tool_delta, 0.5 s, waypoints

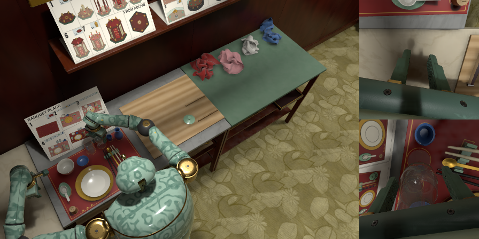R -419 1536 836, -1 100 0, 89 1 -46, 73. L -641 1433 476, 0 100 -1, 36 -1 -93, 29. Base. Camera 1627, 3 84 54, 100 -3 0

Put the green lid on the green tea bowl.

R517512410500502501500 L500501500 B500501500
